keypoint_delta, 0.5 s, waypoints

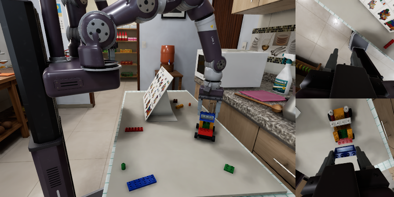R 275 306 648, 0 100 0, 93 0 -36, 63. L -246 124 1105, 0 100 0, 48 0 -88, 40. Base. Camera 1262, 0 34 94, 100 -1 0

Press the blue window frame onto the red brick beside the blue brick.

R501514500509499497492499504 L500500500501500500500500500 B500500501
